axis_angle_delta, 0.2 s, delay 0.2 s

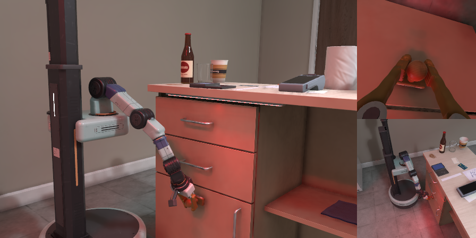R 247 -305 321, 53 5 -85, -1 100 6, 21. Camera -666 -1104 859, 72 68 -16, 69 -72 1

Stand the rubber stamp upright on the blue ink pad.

position: -2.0 -0.9 3.9; rotation: -0.08 0.23 0.97 7.1; gripper: 0.1
